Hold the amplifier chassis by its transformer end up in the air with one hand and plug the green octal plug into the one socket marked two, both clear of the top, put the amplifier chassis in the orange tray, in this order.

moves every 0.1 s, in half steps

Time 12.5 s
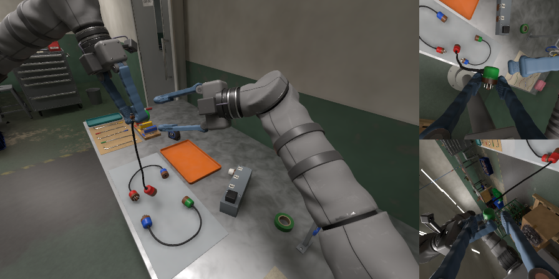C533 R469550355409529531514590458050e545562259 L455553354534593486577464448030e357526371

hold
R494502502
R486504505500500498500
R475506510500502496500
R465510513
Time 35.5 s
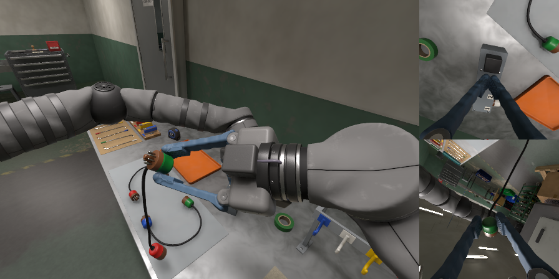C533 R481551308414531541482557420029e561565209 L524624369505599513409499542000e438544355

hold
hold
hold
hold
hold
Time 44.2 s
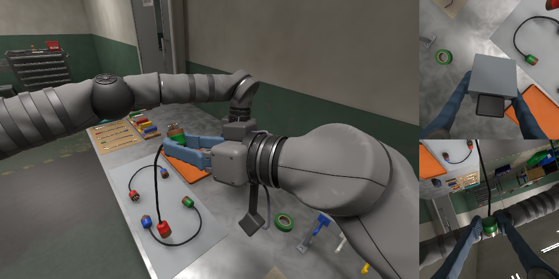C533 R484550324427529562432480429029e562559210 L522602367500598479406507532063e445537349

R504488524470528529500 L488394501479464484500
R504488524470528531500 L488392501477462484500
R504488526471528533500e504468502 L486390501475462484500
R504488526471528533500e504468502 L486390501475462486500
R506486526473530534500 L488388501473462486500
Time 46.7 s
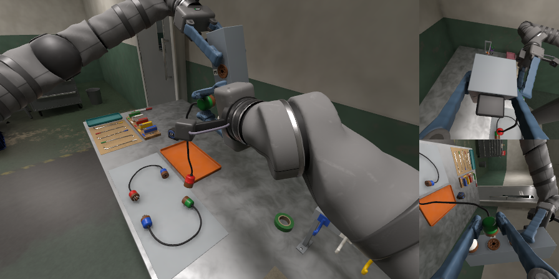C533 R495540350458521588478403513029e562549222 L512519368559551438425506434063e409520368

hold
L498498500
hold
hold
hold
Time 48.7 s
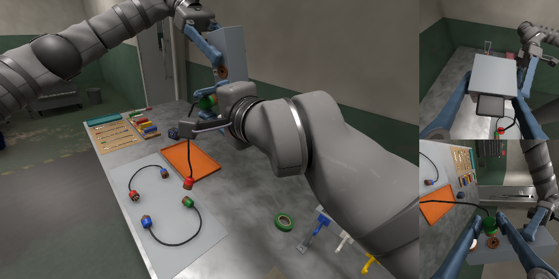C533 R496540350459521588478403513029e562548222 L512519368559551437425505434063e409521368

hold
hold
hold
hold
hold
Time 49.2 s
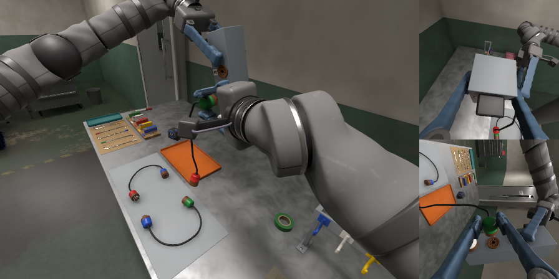C533 R496540350459521588478403513029e562548222 L512519368559551437425505434063e409521368

hold
hold
hold
hold
hold
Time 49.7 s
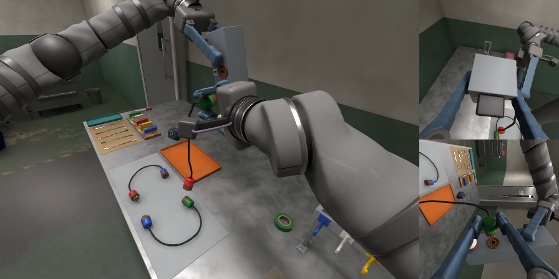C533 R496540350459521588478403513029e562548222 L512519368559551437425505434063e409521368

hold
hold
hold
hold
hold
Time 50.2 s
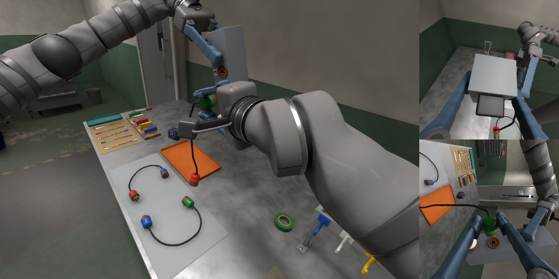C533 R496540350459521588478403513029e562548222 L512519368559551437425505434063e409521368

hold
hold
hold
hold
hold
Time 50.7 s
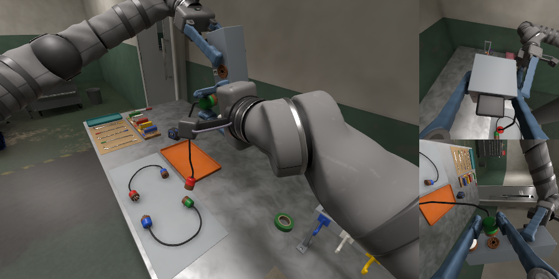C533 R496540350459521588478403513029e562548222 L512519368559551437425505434063e409521368

hold
hold
hold
hold
hold
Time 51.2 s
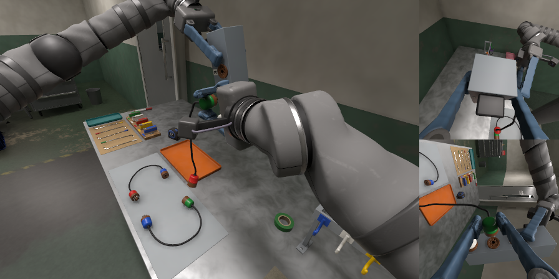C533 R496540350459521588478403513029e562548222 L512519368559551437425505434063e409521368

hold
hold
hold
hold
hold
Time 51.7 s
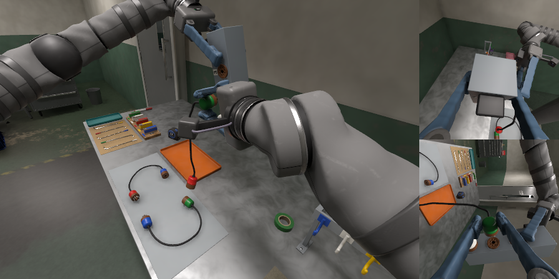C533 R496540350459521588478403513029e562548222 L512519368559551437425505434063e409521368

hold
hold
hold
hold
hold
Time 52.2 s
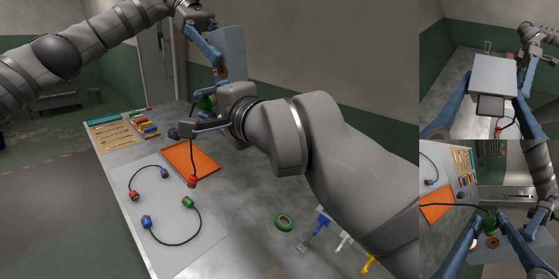C533 R496540350459521588478403513029e562548222 L512519368559551437425505434063e409521368

hold
hold
hold
hold
hold
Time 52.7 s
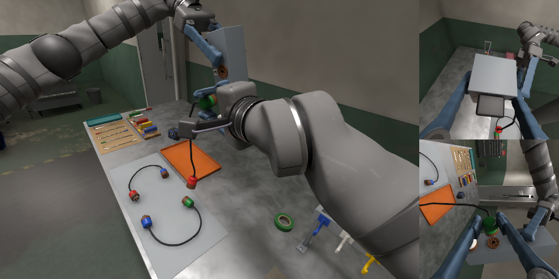C533 R496540350459521588478403513029e562548222 L512519368559551437425505434063e409521368

hold
hold
hold
hold
hold
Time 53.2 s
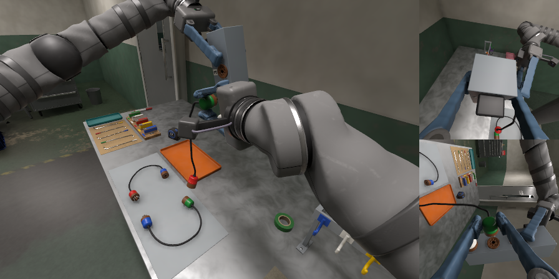C533 R496540350459521588478403513029e562548222 L512519368559551437425505434063e409521368

hold
hold
hold
hold
hold
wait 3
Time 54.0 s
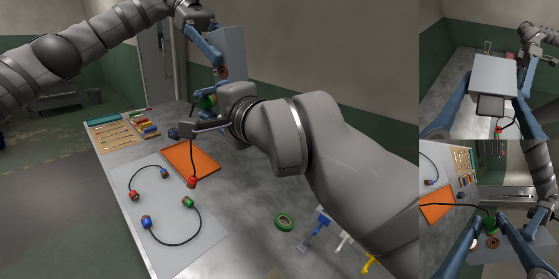C533 R496540350459521588478403513029e562548222 L512519368559551437425505434063e409521368

hold
hold
hold
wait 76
R508500505500498502500
R517500511500498504500
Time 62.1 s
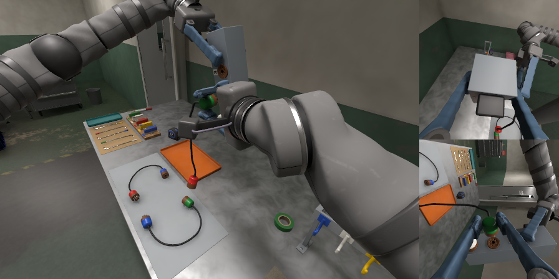C533 R496540350458521588478403513029e562548222 L512519368559551437425505434063e409521368

R523500516502496504500
R526500518502496504500
R522498518502498504500
R517498517
R511498513
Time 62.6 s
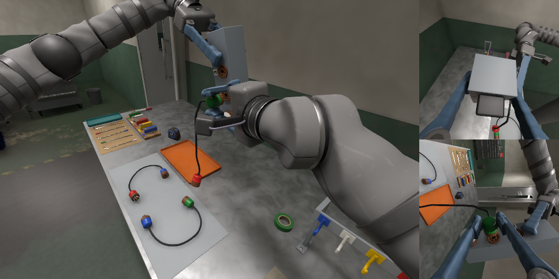C533 R500540353456520588480403512029e562549223 L512519368559551437425505434063e409521368

R509498509
R507498507
R506498505
hold
R506498501
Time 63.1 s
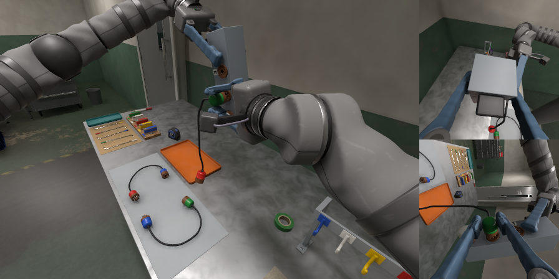C533 R501540355456519588481403512029e562550223 L512519368559551437425505434063e409521368

hold
hold
R504500498
hold
R504500500
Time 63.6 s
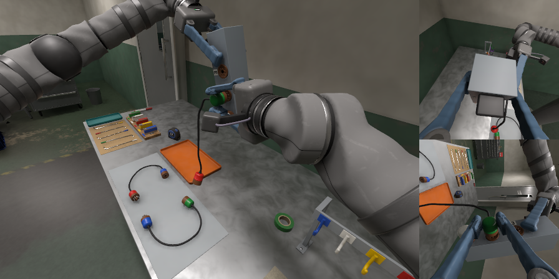C533 R502540355456519588480403512029e562550223 L512519368560550437426506433063e409521368

R502500502
R502500504
R502500504 L496496498
R504500504 L496496496498502502500
R506500505
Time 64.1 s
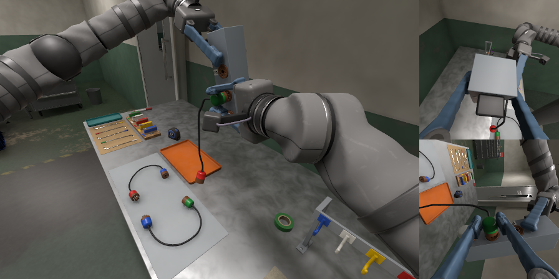C533 R502540355456519588480403511029e562550224 L512519368560550438426506433063e409521368

R504500504
L496496498
L496496496496502502500
hold
hold
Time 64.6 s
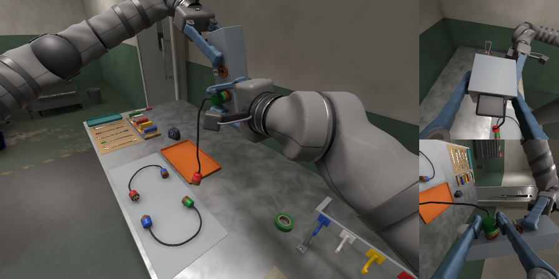C533 R502540356456519588480403512029e562550224 L512519368560551438425506434063e409521368

hold
hold
hold
hold
hold
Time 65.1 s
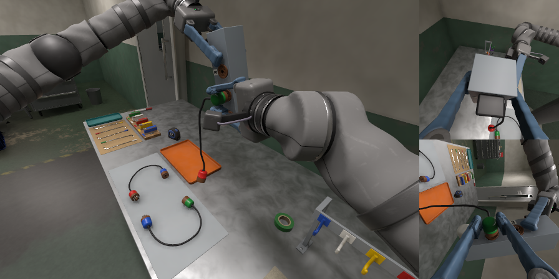C533 R502540356456520588480403512029e562550224 L512519368559551438425506434063e409521368

hold
hold
hold
hold
hold
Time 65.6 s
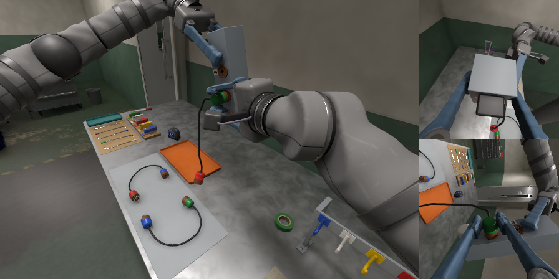C533 R502540356456520588480403512029e562550224 L512519368559551438425506434063e409520368

hold
hold
R506500503 L494496495494502504500
R509498507 L494496495493504507500
R511498509500500498500 L491496493491504509500
R513498509 L491498491489506509500
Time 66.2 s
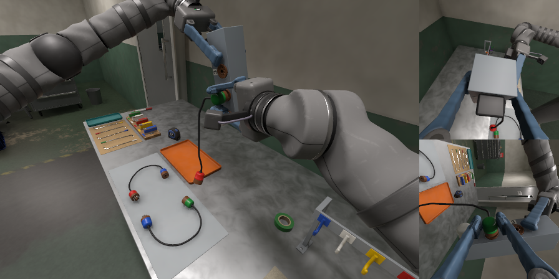C533 R503540356456520587480403512029e562550224 L512519368558551437425504434063e410520368

R513498509500502500500
R511498507500504502500
R511500507
hold
R508500503502502500500 L493496491494504504500
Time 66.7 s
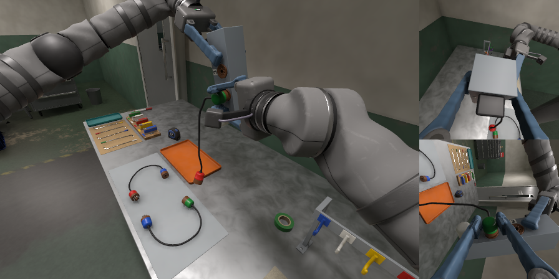C533 R503540357456520587480403513029e562549225 L512519369558551437425503434063e411520367

R506500501 L495496492496502500500
R504500500 L498496494500500498500
R502500500 L500496498500500498500
L500496498500500498500
hold
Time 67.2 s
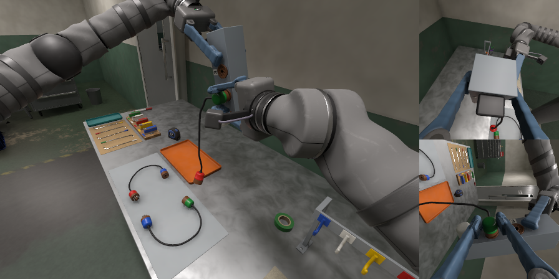C533 R503540356457520588480403512029e562549225 L512519368559551437425505434063e410520368

hold
hold
hold
R500500498500500500513
hold
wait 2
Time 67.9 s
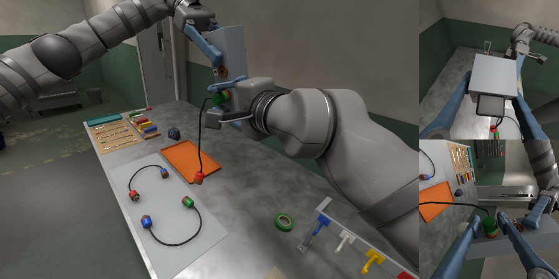C533 R503540356457520588479403512042e562549224 L512519368559550437425505434063e410520368

hold
hold
R502498498
R518494478
R537486459
R554482445498496502500
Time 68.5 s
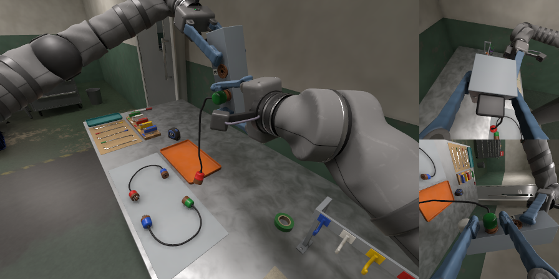C533 R506539353457520588480403512042e562549222 L512519368559550437425505434063e410521368

R560480447498492502500
R562484473496482502500
R562488499494472502540
R562490519492462505540
R556488525489460511540
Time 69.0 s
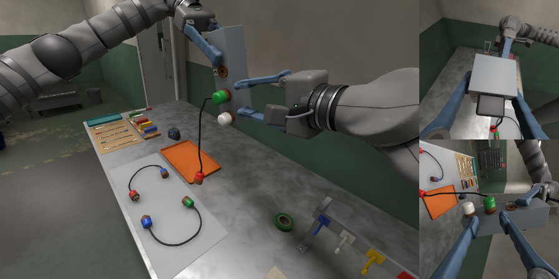C533 R518536350444523580480403514042e562552219 L512519368559550437425505434063e410520368

R540488519471476537540
R521490510447498565540
R508494503423518589540
R502498500410530602540
R502500500403534606528e505468488
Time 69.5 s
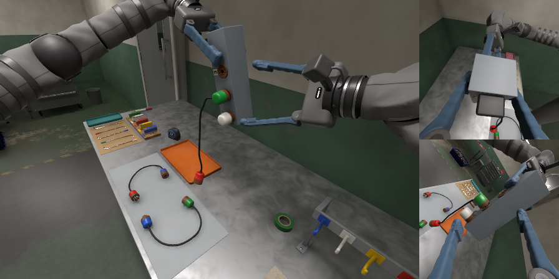C533 R522535352435523572525417549122e561550227 L512519368559550437425505434063e410520368

R500500500401536609500e505466486
R500500500403534608500e503464488
R500500500408532602500e503470490
R500500500434524574500
hold
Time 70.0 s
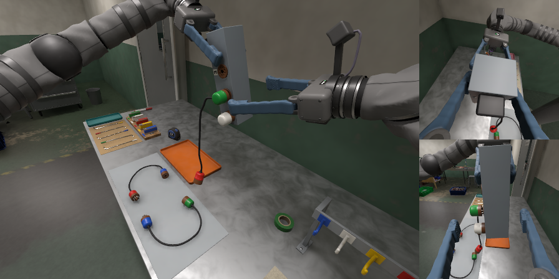C533 R522535352435523572571486569124e562544225 L512519368559550437425505434063e410520368

R500500500483506517500
hold
hold
hold
R494502504
R487504511
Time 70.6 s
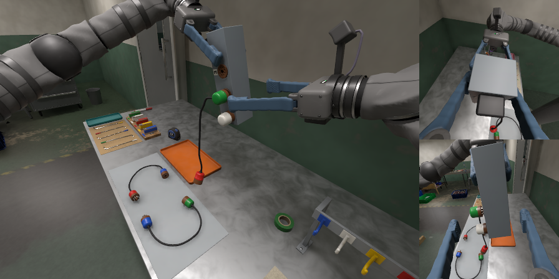C533 R522535352435523572573492568124e562544225 L512519368559550437425505434063e410520368

R476508524
R467512537
R458516548
R452516552
R450516554
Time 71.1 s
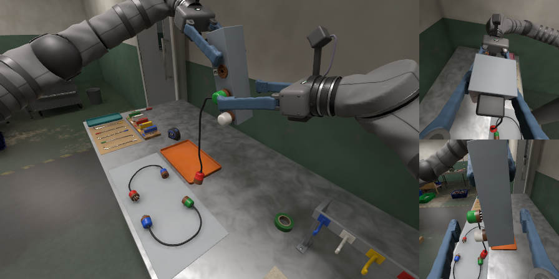C533 R516537359435523572573492568124e560544231 L512519368559550437425505434063e410520368

R452516552
R458514546500502500500
R465512539
R474508528
R482506520
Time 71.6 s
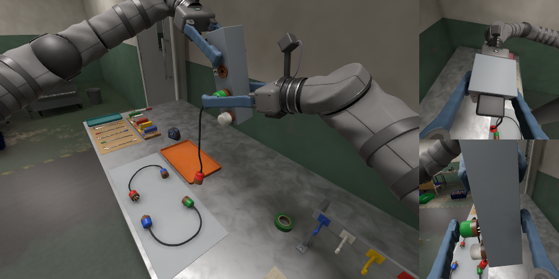C533 R508540367435523572573492568124e557544239 L512519368559550437425505434063e410520368

hold
hold
hold
R500500500500500500460
R500500500500500500460
R500500500500500500460
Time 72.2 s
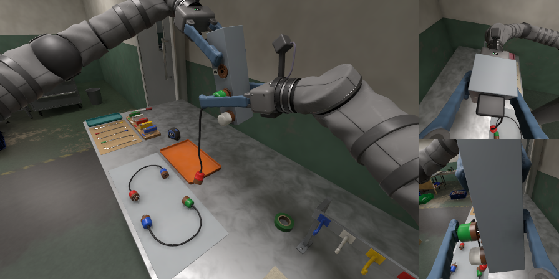C533 R507540369435523573573492568124e557545240 L512519368559550437425505434063e410520368

hold
hold
R500500500500500500460
R498500500500500500460
R496500498500500500460
R498500498500500500460
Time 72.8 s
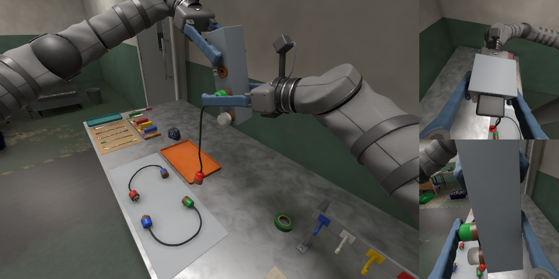C533 R507540369435523573573492568106e557545240 L512519368559550437425505434063e410520368

hold
hold
L500498502
hold
hold
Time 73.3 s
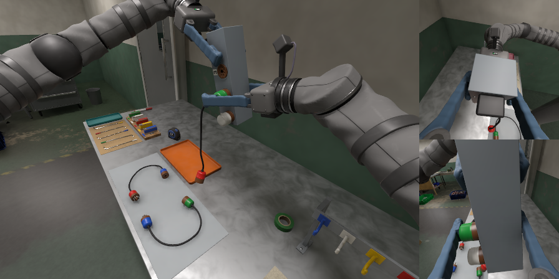C533 R507540369436523573573492567106e557545240 L512519368559550437425504434063e410520368

hold
hold
hold
hold
hold
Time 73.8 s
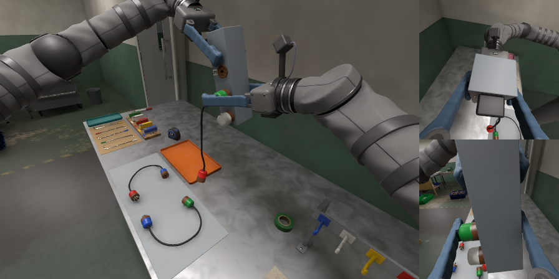C533 R507541369436523573574492567106e557544240 L512519368559550437425504434063e410520368

hold
hold
hold
hold
hold
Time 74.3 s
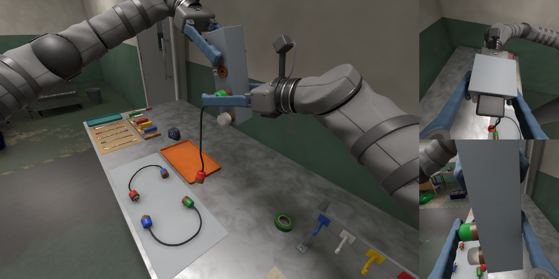C533 R507541369436523573574492567106e557545240 L512519368559550437425504434063e410520368

hold
hold
hold
hold
hold
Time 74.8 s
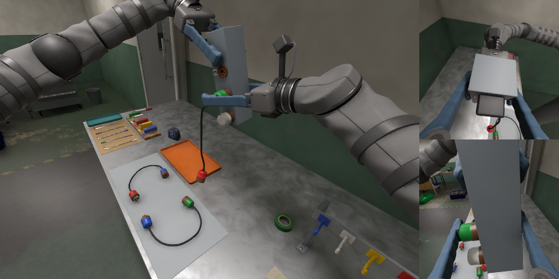C533 R507541369436523573574492567106e557545240 L512519368559550437425504434063e410520368

hold
hold
hold
hold
hold
hold
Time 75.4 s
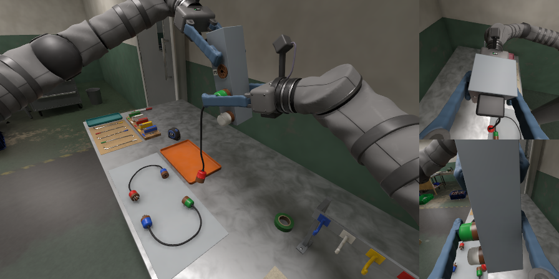C533 R507541369436523573574492567106e557545240 L512519368559550437425504434063e410520368

hold
hold
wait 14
R500498502 L498498500500500500500
R502498504500498500500 L498498500498502502500
L496498498496502504500
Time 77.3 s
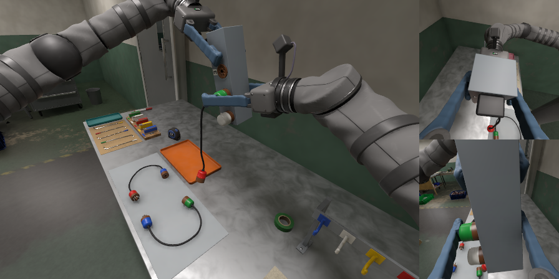C533 R507540369435523573573492568106e557545240 L512519368559550437425504434063e410520368

R504498504 L496498496494504504500
hold
hold
R504500500 L498498494498502502500
R502500498 L500498496502500498500
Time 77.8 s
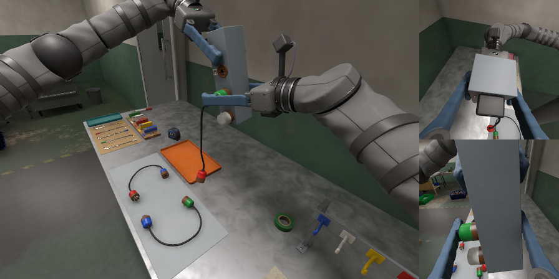C533 R507540369435523573573493568106e557544241 L512519369559550437425504434063e410520368

hold
R500500498
R500500498500500500500
hold
hold
hold
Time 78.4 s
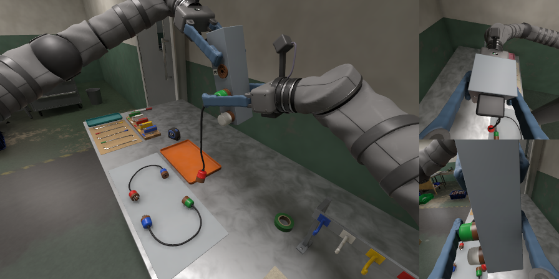C533 R508540369435523573573492568106e557545240 L512519368559550437425505434063e409521368

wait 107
R500498500500500500518
hold
hold
hold
hold
hold
R500500498
R505498494
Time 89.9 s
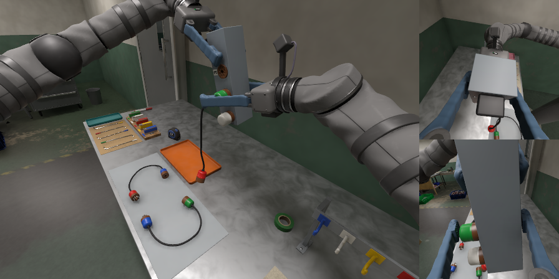C533 R508540369435523573573492568124e557544241 L512519368559550437425505434063e409521368

R513496485
R522492474
R531490463
R540486454
R546484448
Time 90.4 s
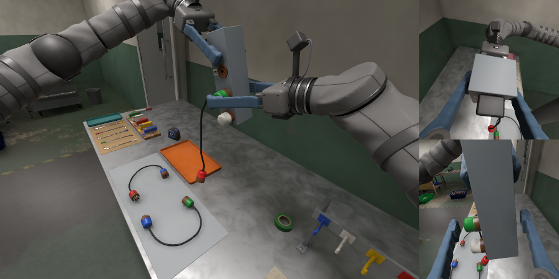C533 R513539363436523573573492567124e559544236 L512519368559550437425505434063e409521368

R544484450
R538486455
R531488465
R520492474
R513494485
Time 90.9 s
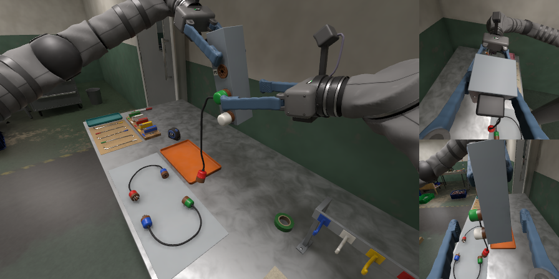C533 R519536356436523573573492567124e561544228 L512519368559550437425505434063e409521368

hold
hold
hold
hold
R502498498 L491502509502500502500
R505498494 L479506518504500504500
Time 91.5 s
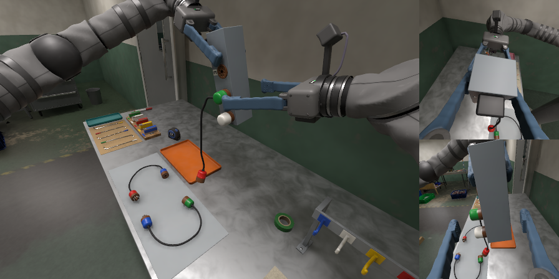C533 R520536355435523573573492568124e561544227 L512519369559551437425505434063e409520368

R513496485 L461516533511502507500
R518494478 L444522549515502511500
R528492470 L429530562519504512500
R533492465 L418534573521504516500
R543492456 L410538580524504518500
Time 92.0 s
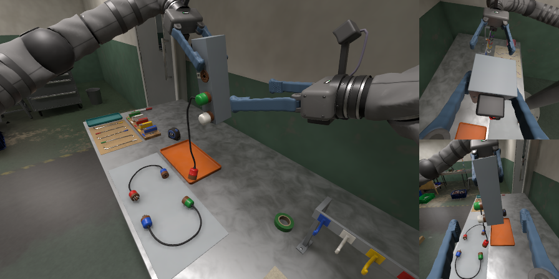C533 R523535351435523573573492568124e562544224 L502524377554560442424506436063e406517368

R550494452 L406540582524504518500
R558494445 L404540582526504518500
R561496443 L403540582526504518500
R563496443 L404542582526506520500
R562498445 L404540582526506520500
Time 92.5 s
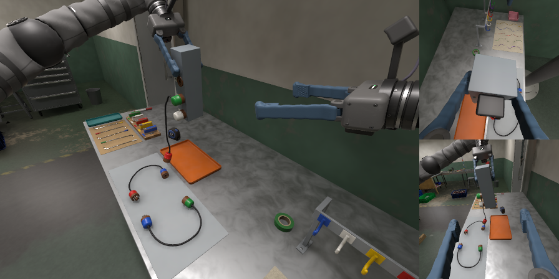C533 R535534340436523573573492567124e563544215 L482533394544576453421508439063e401513368

R556500451 L405542584526506522500
R549500458 L403540584526504520500
R539500465 L403540584526504522500
R532500473 L403540584526506520500
R522500480 L404540582524506522500
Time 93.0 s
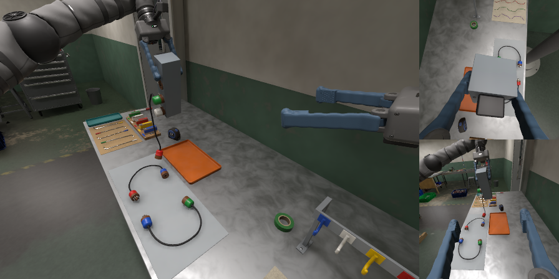C533 R544534333435523573573492568124e564544209 L465541411532588465418507443063e400510367

R515500487 L408542580524506522500
L418550571522504520500
L429560562519504516500
L448576545515504513500
L468588529
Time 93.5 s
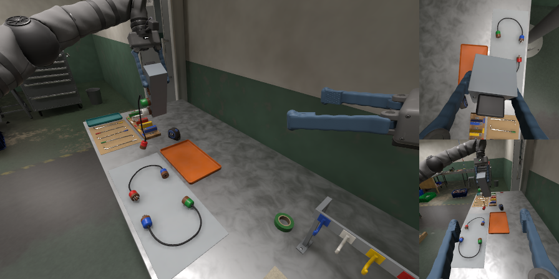C533 R545534332435523573573492568124e564544208 L450552423521595475416505446063e398513368

L493596513508502505500
L512596503508502505500
L532596495511504507500
L547592490513506509500
L559590487513506511500
